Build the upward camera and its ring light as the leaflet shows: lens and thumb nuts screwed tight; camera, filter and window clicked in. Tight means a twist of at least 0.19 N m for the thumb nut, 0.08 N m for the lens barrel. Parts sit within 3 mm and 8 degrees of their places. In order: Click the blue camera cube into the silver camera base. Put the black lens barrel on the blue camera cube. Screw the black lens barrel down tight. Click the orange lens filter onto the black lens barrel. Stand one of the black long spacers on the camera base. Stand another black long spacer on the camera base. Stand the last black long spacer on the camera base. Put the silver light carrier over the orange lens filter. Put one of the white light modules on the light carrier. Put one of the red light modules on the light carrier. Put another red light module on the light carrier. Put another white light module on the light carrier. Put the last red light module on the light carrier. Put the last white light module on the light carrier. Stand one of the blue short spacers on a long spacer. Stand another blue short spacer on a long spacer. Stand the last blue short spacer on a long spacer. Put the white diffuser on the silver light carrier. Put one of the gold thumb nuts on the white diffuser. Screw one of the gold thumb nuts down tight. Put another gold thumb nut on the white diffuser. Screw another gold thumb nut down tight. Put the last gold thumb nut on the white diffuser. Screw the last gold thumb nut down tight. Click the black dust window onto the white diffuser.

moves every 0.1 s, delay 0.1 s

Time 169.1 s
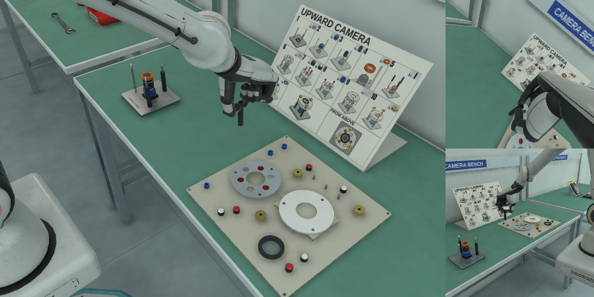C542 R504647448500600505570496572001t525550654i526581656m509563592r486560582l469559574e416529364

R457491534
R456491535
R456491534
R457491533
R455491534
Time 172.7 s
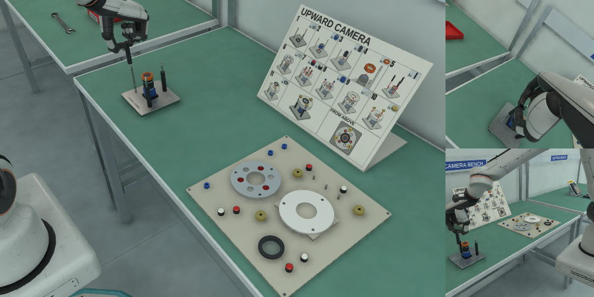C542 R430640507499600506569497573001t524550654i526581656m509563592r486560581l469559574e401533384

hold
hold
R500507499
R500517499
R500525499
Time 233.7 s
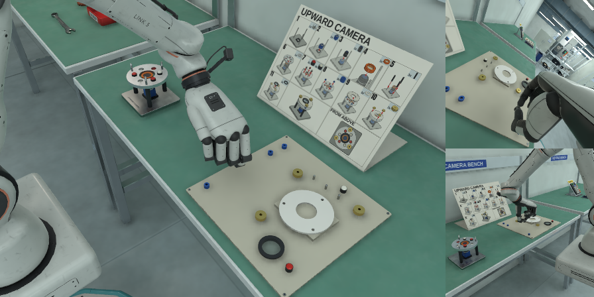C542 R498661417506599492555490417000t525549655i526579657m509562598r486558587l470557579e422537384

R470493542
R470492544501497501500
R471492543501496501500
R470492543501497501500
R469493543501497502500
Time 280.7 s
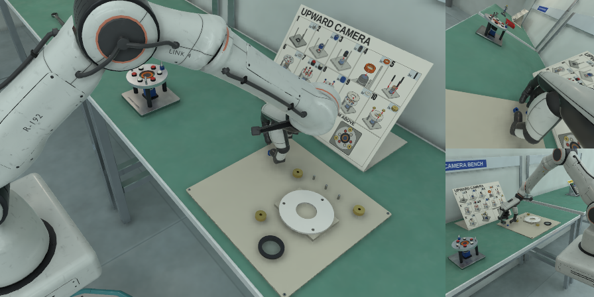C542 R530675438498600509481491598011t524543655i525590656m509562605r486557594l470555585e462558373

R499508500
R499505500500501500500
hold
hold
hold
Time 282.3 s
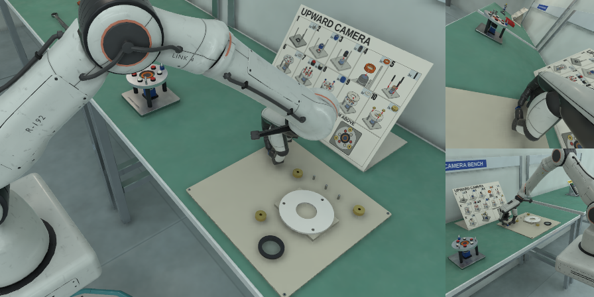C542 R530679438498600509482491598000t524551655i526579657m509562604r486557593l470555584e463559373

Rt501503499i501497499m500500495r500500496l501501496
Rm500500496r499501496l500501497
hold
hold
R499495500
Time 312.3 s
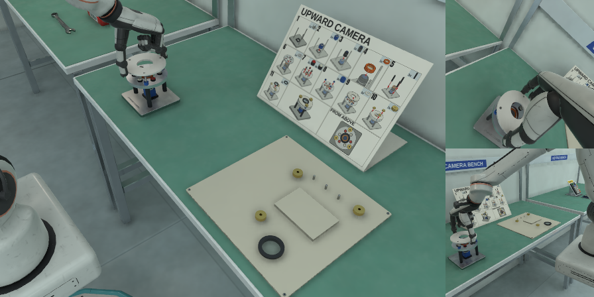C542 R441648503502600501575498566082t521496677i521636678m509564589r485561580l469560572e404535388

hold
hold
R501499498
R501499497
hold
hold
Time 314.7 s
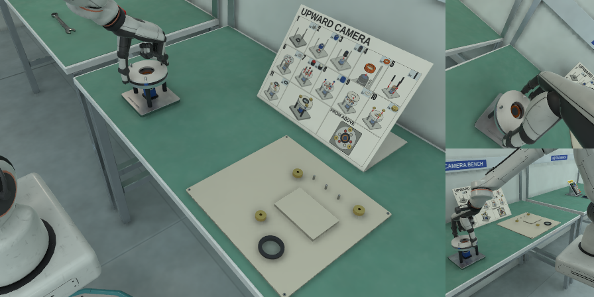C542 R441653503501600500575500566082t521496677i521636678m509564589r485561580l469560572e404536391

Rt500503501i500497501
R500499499500500500500t500499500i500501500
R500498498500499500500t500499500i500501500
R500494498t500499500i500501500
R500488499t500498500i500502500
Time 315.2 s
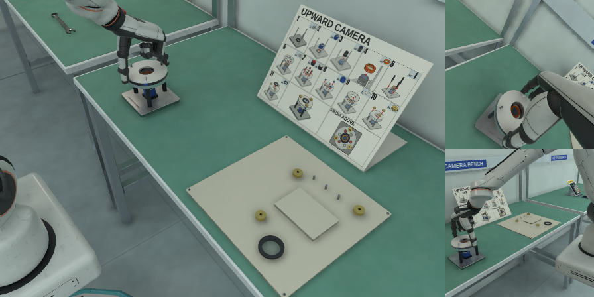C542 R441653503501600500575500566085t521494676i521638678m509564589r485561580l469560572e404536390

R500482499t500494500i500505500m500499502r500499502l500499502
R500480498m500499508r500500505l500500504
R500481499m500497510r500499506l500498505
R500485499m500499510r501495506l502497508
R500492499t500501500m500500507r501496506
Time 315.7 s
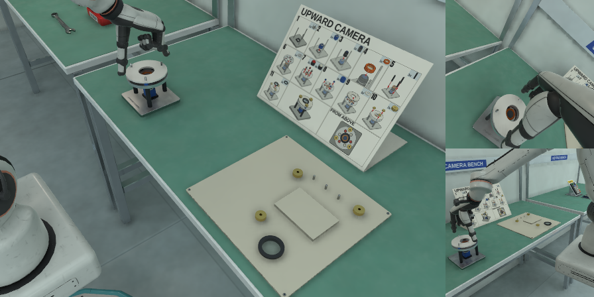C542 R441644503501600500575500566093t521488676i521643678m509561599r485560585l468558577e404534386

Rm500501505r500499507l501498504
Rl500500502
Rl500500502
Ri500501500
Rt500499500i502501500m499500506
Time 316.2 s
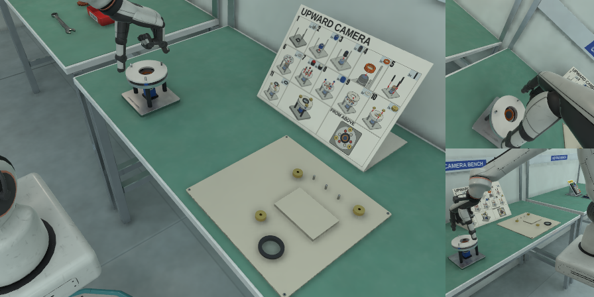C542 R441643503501600500575500566092t521489676i521644678m509562605r486557594l469556584e404534386

Rt500498500i506502500m498502529
Rt500497499i509504499m498531558
Rt501497499i509504499m500576560
Ri506504499m502571536
Rt500499500m502546510
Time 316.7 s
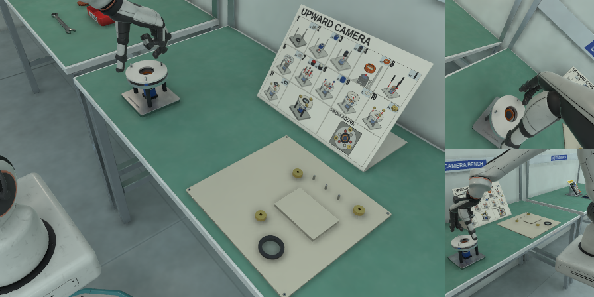C542 R441643503501600500575500566130t522485675i533645678m508629678r486557594l469556584e404534386

Rm501520500
hold
R501498498t500504501i500497501m500497499
R504494495t500509501i500491501m500489500
R509490491500498500500t500514501i500488501m500488500
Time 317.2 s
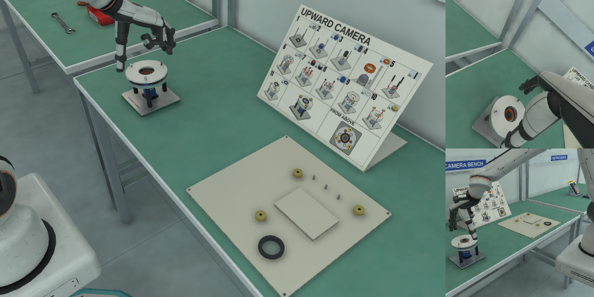C542 R442643502501600500575500566131t522490676i534643678m509641678r486557594l469556584e404534386

R517494485500493500500t500513500i500490499m500488500
R525501479500489500500t500511500i500490500m500488500
R530505474500487501500t500512500i500489500m500488500
R532506472500487501500t500513500i500488500m500488500
R531506474501488500500t500511500i500489500m500488500
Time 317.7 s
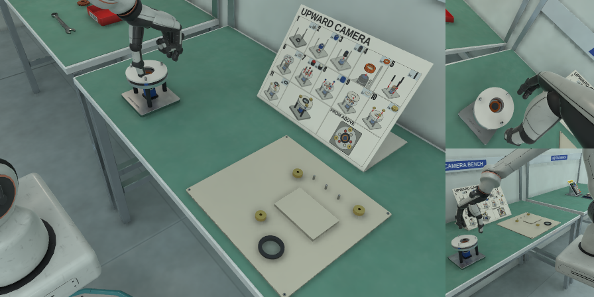C542 R455643491500600499560500580090t522511677i534624678m509621678r486557594l469556584e408531377

R526505478501490500500t500510500i500488500m500488500
R523503480500492500500t500510500i500488500m500488500
R522504481500492500500t500509500i500488500m500488500
R521504481500492500500t500509500i500488500m500488500
R521504481500492500500t500509500i500488500m500495500
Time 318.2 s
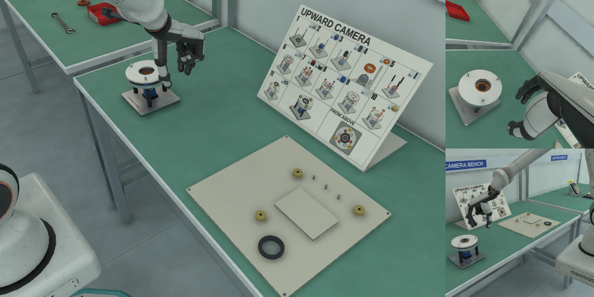C542 R468646480500600500545500589054t522527677i534604678m509601678r486557594l469556584e412530373

R521504481500491500500t500510500i500494500m500495500
R522505481500491500500t500504500i500499500m500499500
R525505478500490500500t500502499i500497499m500496499r500500499l501500499
R528505476500489500500t500501500i500497500m500498500r500500501l501500500
R531506474500488500500t500502500i500499500m500499500r500500501
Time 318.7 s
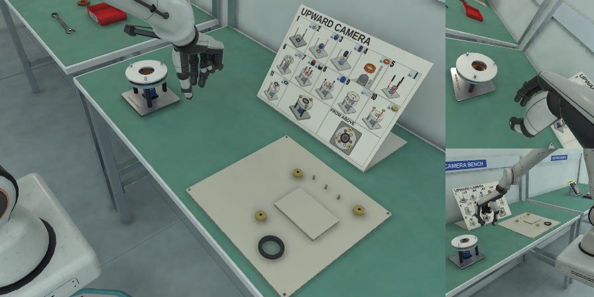C542 R481649470500600500528500596039t522535676i534595678m509595677r486557593l470556584e418531372

R534508470500486500500t500507499i500498499m500498499r500500498l500500498
R539509466500484500500t500502500i500499500m500499500r500500499l500500501
R540509465500484501500t500502500i500498500m500499500l500500501
R541510465499483501500t500498501i500502501m500501501r500500501
R541510465499483500500i500501500r500500501
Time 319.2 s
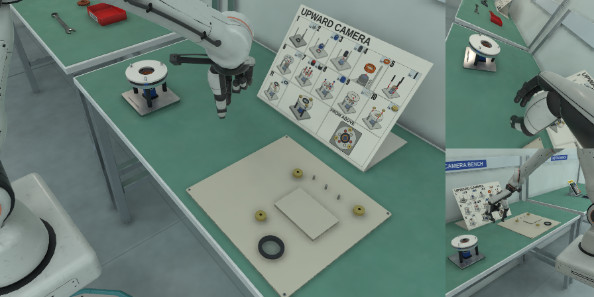C542 R502654453500600501499499600034t522539676i534594678m509594678r486557593l470556585e433537373

R541510465499484500500
R539509465499484500500
R539509465499484500500
R539510466499484500500
R540510466499484500500
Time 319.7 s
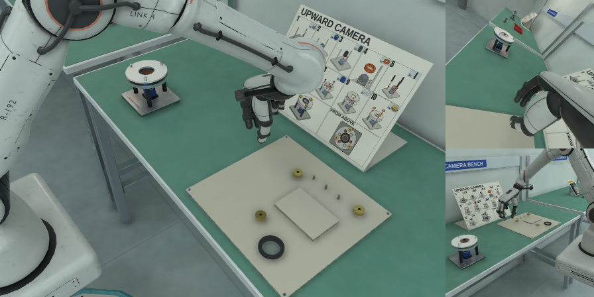C542 R524659434500600501467499595036t522537677i534595678m509595678r486557594l470556585e454550371

R539510466499484500500
R537510468498485500500
R532511473498486500500
R524513480498489500500
R514516488498494500500
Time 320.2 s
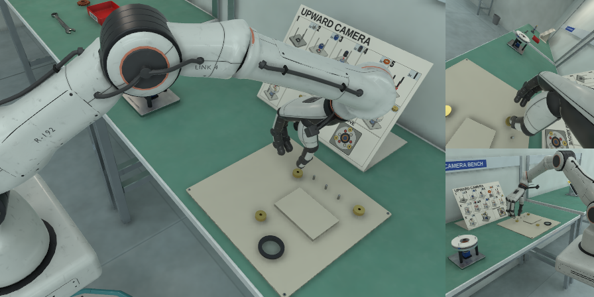C542 R543665418499600501443499582036t522537677i534595678m509595678r486557594l470556585e472570369

R505516495
R500509499499500499500
R499502500
hold
hold
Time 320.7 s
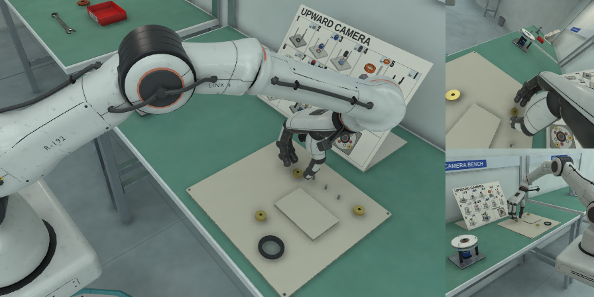C542 R544669417500600500442499581036t522537677i534595678m509595678r486557594l470556585e474573369

hold
hold
hold
R498499501
hold
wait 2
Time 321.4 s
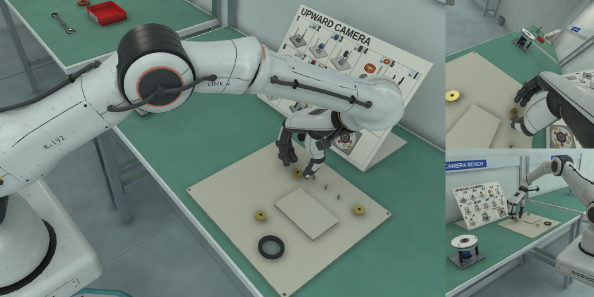C542 R544669417500600500442500582036t522537677i534595678m509595678r486557594l470556585e473573370

R501505500
R502511500
R500512500
R499508500
R499503500500499499500
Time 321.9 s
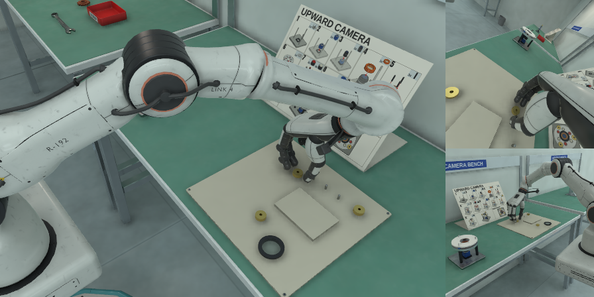C542 R545673418499600500442500582036t522537677i534595678m509595678r486557594l470556585e475576370

hold
hold
hold
Rt500506500i500496500m500495500
hold
Rt500506500i500496501m500494500
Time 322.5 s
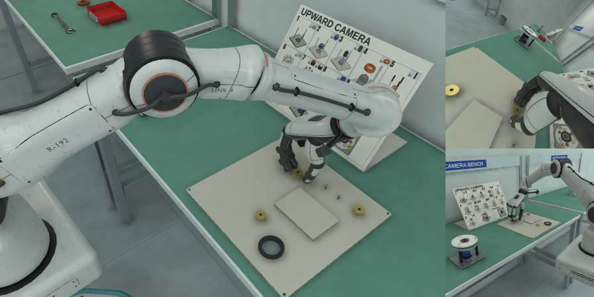C542 R545674418500600500441500581028t522542677i534592678m509591678r486557594l470556585e475576370

Rt499505500i500496500m500495500
Rt499505500i500494500m500495500
Rt500506500i500494500m500494500
Rt500501500i500495500m500499500
Rt500504499i500499499m500498499
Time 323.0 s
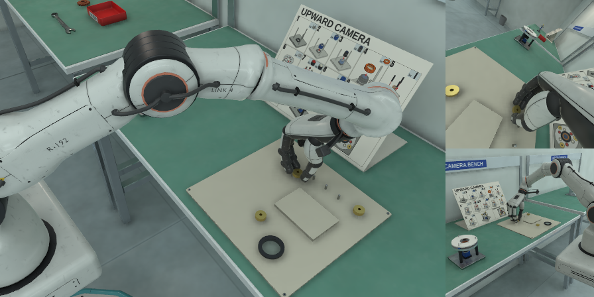C542 R545674418500600500441500581018t521546678i534585679m509585679r486557594l470556585e475576370

Rt500508498i499498499m500497498r500500498l501500498
Rr500500496l501500496
Rr500500496
Ri500497499r500500496l501501496
Rr500500496l501501496
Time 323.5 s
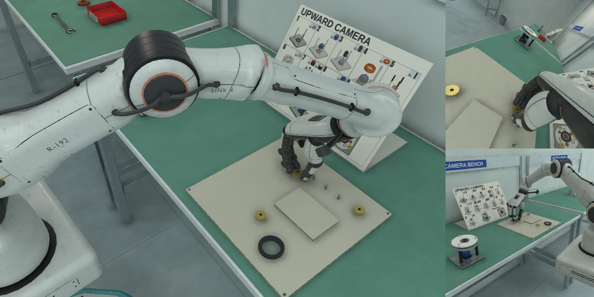C542 R545674418500600500441500581017t521547677i533586678m509585678r486557589l470556580e475576370

hold
Rt501507498m500496499r500501496l500501497
R499497500
R499492500
R497485502r499502498l500501499
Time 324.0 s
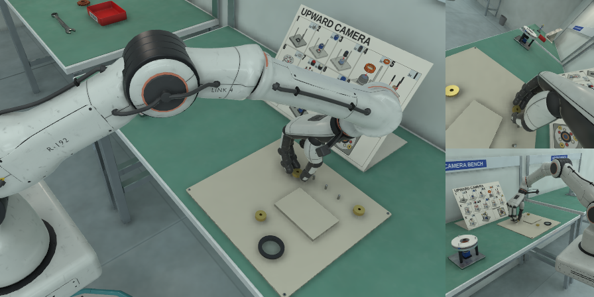C542 R545673418500600500441500581017t522547677i534586678m509585679r486558584l470558576e474575370

R492480506l500501499
R485480514500498500500t500507498
R478485522500494500500i499497499r500501499
R471489528500491501500
R466489532499491501500
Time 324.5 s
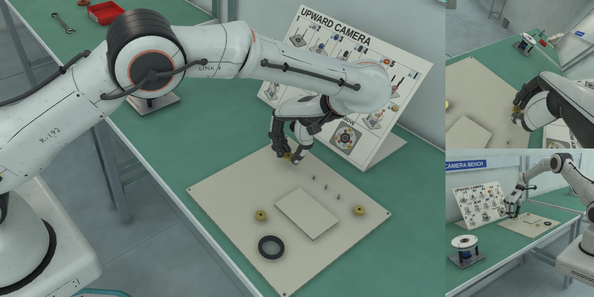C542 R536665427500600500435500576017t521547677i534586678m509585679r486560582l469559575e469568374

R464488536500491500500
R463488536500491500500
R464488535500491501500
R463488536500491501500
R464489535500491501500
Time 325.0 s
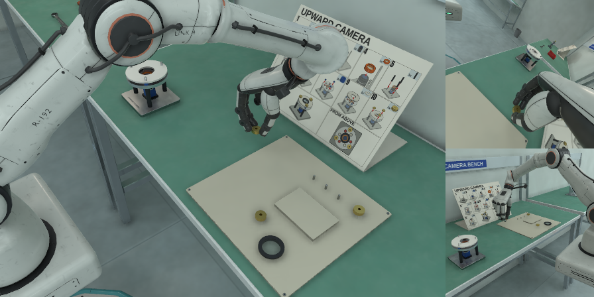C542 R516659447501600499423501564017t521547677i533586678m509585679r486560582l469559575e459561384

R463488536501491501500
R463489535501491501500
R464489534500492501500
R464488535500492500500
R464488536501491500500
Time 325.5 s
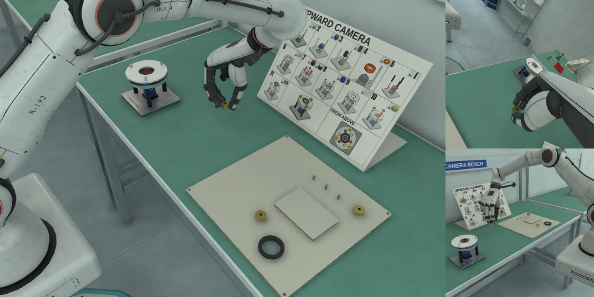C542 R496653467501600499413501550017t521547677i533586678m509585679r486560582l469559575e451559394

R463488536501491501500
R465490534501491501500
R463489535501491501500
R464489535500491500500
R464489535501491500500
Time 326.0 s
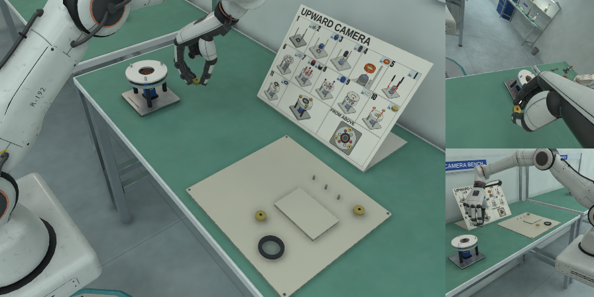C542 R476647487501600499406501534017t521547677i533586678m509585679r486560582l469559575e444562405

R463488535501491501500
R464489533501491501500
R465490533501492500500
R469492530500493500500
R474494524500493501500
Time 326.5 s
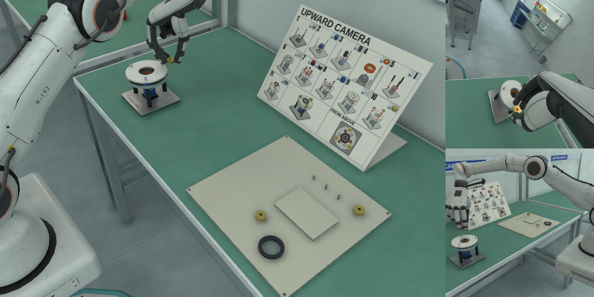C542 R457641506501600499402501518017t521547677i533586678m509585679r486560582l469559575e438574418

R483502516501495501500
R491510508
R497512502
R499506500
R500500499501500500500
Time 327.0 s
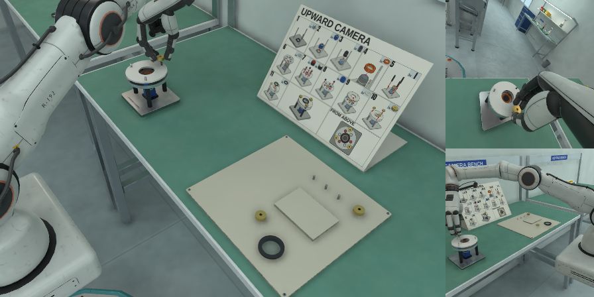C542 R452645511500600499401500513017t521547677i533586678m509585679r486560582l469559575e436581422

hold
R500498498
R500499498
R501501498
R501503497
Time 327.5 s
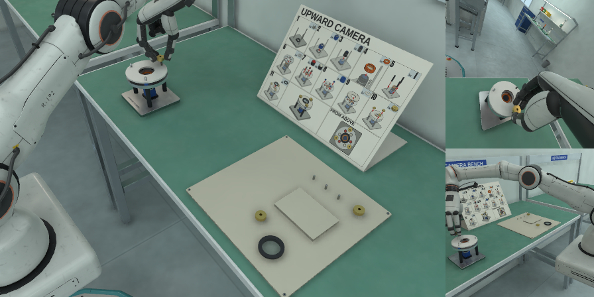C542 R452646511500600500401500513017t521547677i533586678m509585679r486560582l469559575e436580422

R501503498
R500502498
Rt501507498m500495497l501500499
hold
hold
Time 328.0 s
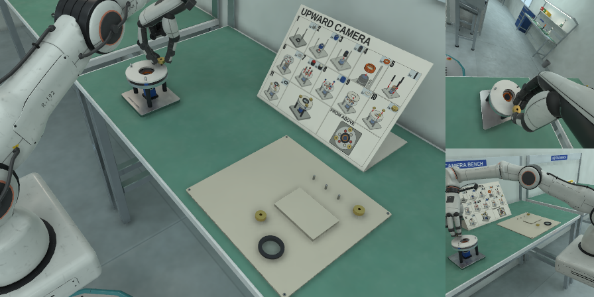C542 R452647511500600500401500513017t522547677i533586678m509585678r486560582l470559574e436580422

hold
Rm499497499
hold
R500498498
R500498497
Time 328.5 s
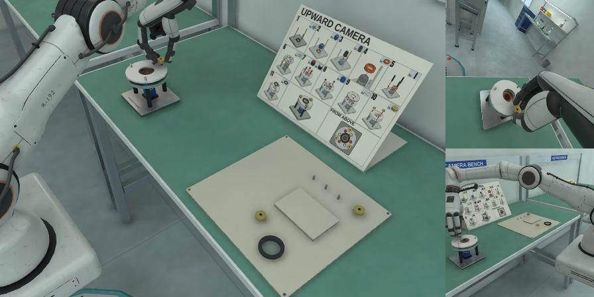C542 R452647511500600500401500513017t522547677i533586678m508585678r486560582l470559574e436580422

hold
R500499498
hold
hold
R500501499
R500503500500502500500
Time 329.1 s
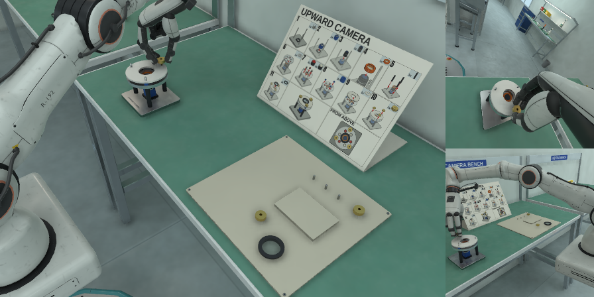C542 R452647511500600500401500513017t522547677i533586678m508585678r486560582l470559574e436580421

R499502499500510500500t499507498i500497499
R500499497501518500500
R500497496502524500500
R501497497501530500500
R501497497501535499500
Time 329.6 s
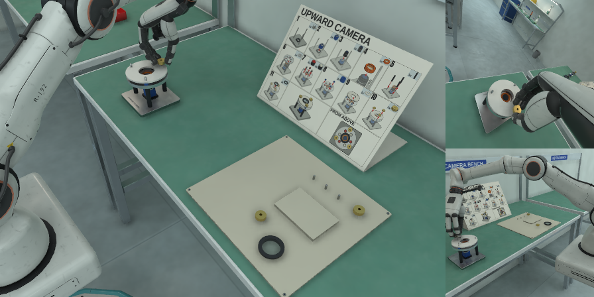C542 R452648510500600499409500542016t519548676i534585678m508586678r486560582l470559574e434564413

R500497497502539499500
R500497497502540499500
R500497497502539499500t503506499m500495498
R500497498502537499500
R500496498502533499500
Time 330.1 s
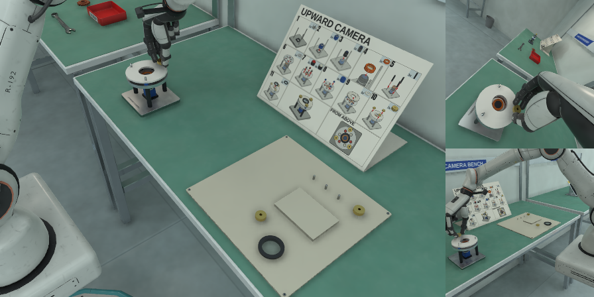C542 R452648510499600499461501592016t520548677i534586678m508586678r486560582l470559574e423545398

R500496498501529498500
R499497498501526498500
R499497498501522498500
R500497498501519499500
R500497499500517499500t500505499i499495499
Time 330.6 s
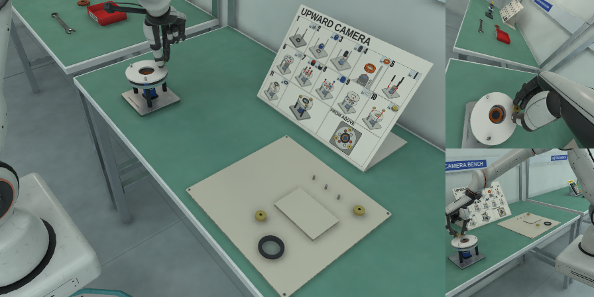C542 R452648510499600500511500599016t522548677i534587678m508585678r486560582l470559574e416539392

R500497499500515498500
R500497498500514498500
R500497498500513499500
R500498498500514500500
R500498498500514499500
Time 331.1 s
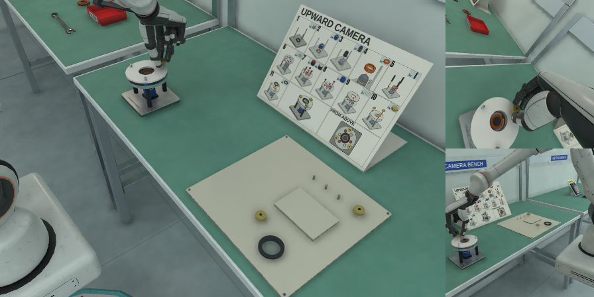C542 R452648510499600500538500593016t522548677i535587679m508584678r486560582l470559574e412537391

R500498498500515499500
R500497499500517499500
R501497499500520500500
R500498499500525500500i498494498m500498499
R499498499500530499500
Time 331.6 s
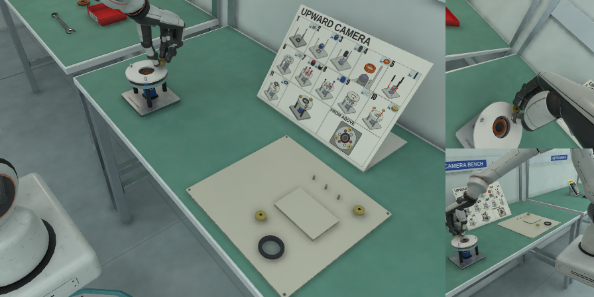C542 R452648510499600501567500575015t521548677i534586678m508583677r486560582l470559574e409538393

R498499499499536499500
R497501499499541499500t502506498i499496499m500500501
R497503499499543499500t502506498m500499500
R497503499498541500500
R498504499498540500500t502503499i500497499m500498499
